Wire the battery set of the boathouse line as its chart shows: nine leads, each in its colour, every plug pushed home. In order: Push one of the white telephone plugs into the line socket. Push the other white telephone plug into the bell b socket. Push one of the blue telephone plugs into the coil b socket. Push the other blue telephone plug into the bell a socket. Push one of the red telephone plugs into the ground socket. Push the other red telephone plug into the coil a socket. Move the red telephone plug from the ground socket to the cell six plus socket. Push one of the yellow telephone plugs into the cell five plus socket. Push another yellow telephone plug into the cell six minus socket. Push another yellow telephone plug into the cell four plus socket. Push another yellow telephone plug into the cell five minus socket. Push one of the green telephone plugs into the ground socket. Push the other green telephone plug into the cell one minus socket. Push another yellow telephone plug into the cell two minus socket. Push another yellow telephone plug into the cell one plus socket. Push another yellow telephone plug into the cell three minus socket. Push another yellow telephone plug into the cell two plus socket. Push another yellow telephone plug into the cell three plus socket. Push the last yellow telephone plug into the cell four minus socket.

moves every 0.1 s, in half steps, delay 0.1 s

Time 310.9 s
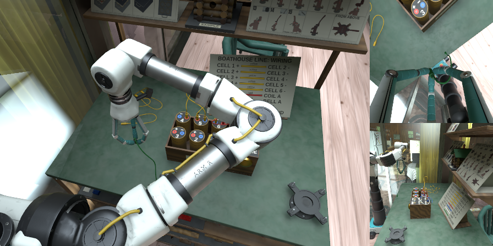C552 R458667364499600500505500400008t500488698i508505700m492505700e539614332

R664502460499552499500e570526323
R658504463499552499500
R647508466500548497500
R633510470500544497500
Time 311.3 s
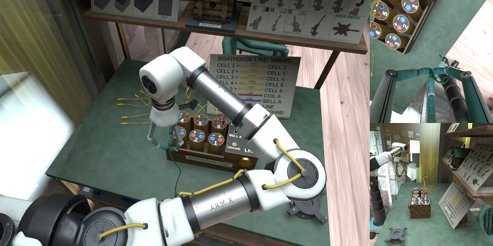C552 R486667358499600500475500403008t500488698i508505700m492505700e552618303

R615510472500538497500
R599510477500532497500
R581510479499526499500
R566510484500522497500
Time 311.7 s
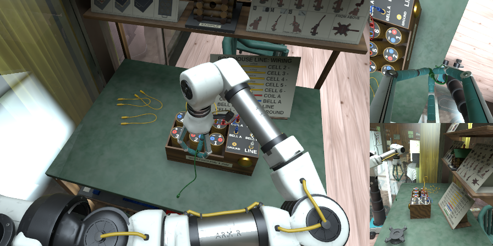C552 R508669353499600500453500412008t500488698i508505700m492505700e555623283

R548510486499516499500
R532514491500512497500
R517530494
R507550498t500501500
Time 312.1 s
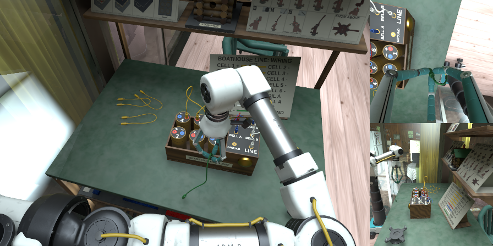C552 R518671351499600499444499417008t500488698i508505700m492505700e555624276

R506566508
R512576519
R521578533
R529578543500500500500
